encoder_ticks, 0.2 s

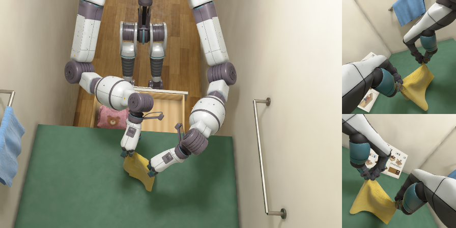R joints 43 17 -40 104 -7 -99 60, 727 -77 1015, 18 -7 -98, 89 -42 19, 0, tips 17 43 152, 27 59 153, 7 57 152. L joints 57 22 -39 75 70 -68 -30, 802 32 1016, 2 -16 -99, -51 85 -15, 0, tips 21 -54 151, 29 -69 155, 6 -62 152. Torso joints 569. Base. Camera 1227 -76 2385, -45 13 -88, 6 99 11
2538,2236,1588,3230,1973,927,2731,0,17,43,152,27,59,153,7,57,152,2698,2295,1604,2905,2840,1271,1708,0,21,-54,151,29,-69,155,6,-62,152,569,0,0,2048

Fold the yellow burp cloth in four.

2529,2271,1590,3264,2014,974,2688,0,24,68,143,29,43,146,7,53,150,2660,2322,1607,2996,2773,1300,1826,0,24,-73,143,29,-50,147,6,-60,151,570,0,0,2048
